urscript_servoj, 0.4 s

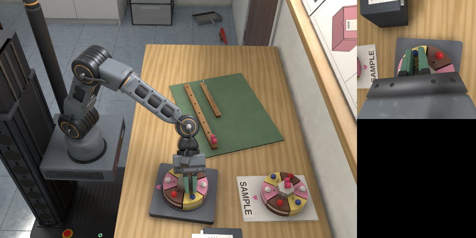R joints 22 16 102 -54 50 -87, 479 -298 96, 9 -70 -71, -99 -12 0, 12. Torso joints 283. Base. Camera 467 -886 1002, -3 70 -72, 100 4 0
servoj([0.3897, 0.2852, 1.7833, -0.9349, 0.8741, -1.5261])
rq_move(223)
set_torso([0.283])
set_base([0.000, 0.000, 0.0000])

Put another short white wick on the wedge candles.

servoj([0.3886, 0.2735, 1.7695, -0.9181, 0.8903, -1.5518])
set_base([0.000, 0.000, 0.0003])
